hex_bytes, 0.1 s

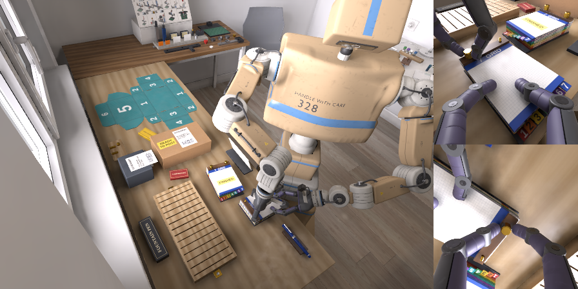R 208 859 470, 0 100 0, -45 0 -89, 15, tips 0 -16 146, 0 16 146. L 284 869 523, -86 49 13, 15 -1 99, 24, tips 0 21 146, 0 -20 147. Base. Camera 914, 5 72 69, 100 -7 0

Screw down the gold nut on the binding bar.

8048007EA800800800DC48007E6801800800800800800800800800800CF2800800800800800800800800800
